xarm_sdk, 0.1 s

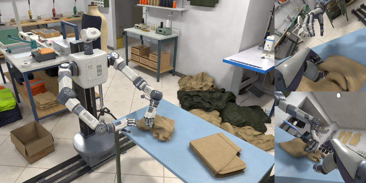R 685 -63 809, 26 72 -65, 22 61 76, 56, tips 15 11 124, 22 82 126, 4 82 125, -13 83 121, -27 85 109. L 688 82 771, 0 0 -100, -37 93 0, 22, tips 15 -17 124, 21 -55 126, 4 -52 125, -12 -53 122, -28 -90 109. Base. Camera 1645 -830 1725, -68 57 -46, 65 76 0
right.set_servo_cartesian([684.7, -62.7, 809.3, 130.2, 0.3, 160.0])
right.set_gripper_position(493)
right.move_thumb(14.7, 11.4, 124.1)
right.move_index(21.5, 82.2, 125.8)
right.move_middle(3.8, 82.1, 125.3)
right.move_ring(-12.6, 82.6, 121.4)
right.move_little(-27.3, 84.5, 109.2)
left.set_servo_cartesian([688.0, 81.9, 770.6, 179.8, -0.2, -158.1])
left.set_gripper_position(195)
left.move_thumb(15.4, -16.6, 124.2)
left.move_index(20.7, -55.0, 125.7)
left.move_middle(4.4, -52.2, 125.3)
left.move_ring(-12.1, -52.9, 121.9)
left.move_little(-27.7, -90.2, 108.9)
base.move(0.0, 0.0, 0.0)

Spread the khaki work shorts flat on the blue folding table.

right.set_gripper_position(491)
right.move_thumb(14.9, 11.5, 124.2)
right.move_middle(4.0, 82.2, 125.9)
right.move_ring(-12.6, 82.6, 121.3)
right.move_little(-27.8, 84.7, 109.6)
left.set_gripper_position(160)
left.move_thumb(15.4, -16.5, 124.2)
left.move_index(20.6, -49.5, 125.1)
left.move_middle(4.4, -47.7, 125.2)
left.move_ring(-12.1, -47.9, 121.9)
left.move_little(-27.5, -89.8, 109.0)
